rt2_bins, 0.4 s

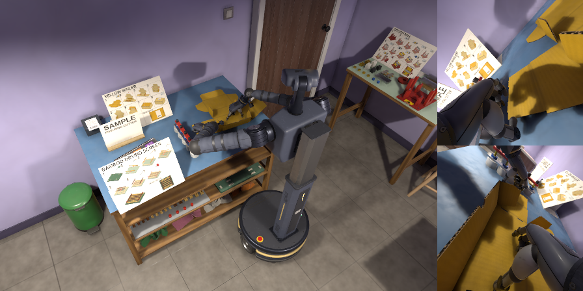R 592 -1 832, 1 1 -100, 26 96 1, 74, tips 15 -15 122, 14 104 124, 6 44 74, -10 40 66, -21 39 60. L 580 305 834, 18 19 -96, -97 -12 -21, 32, tips 15 -15 108, 16 -80 109, 6 -43 74, -10 -40 66, -22 -39 59. Base. Camera -803 984 2397, 58 -35 -74, -52 -85 0

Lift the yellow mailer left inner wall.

0 128 128 128 128 128 128 98 128 128 128 128 128 128 128 128 128 128 128 128 128 128 128 128 125 138 108 111 111 175 129 128 128 128 128 128 128 128 128 128 128 128 128 128 128 128 128 128
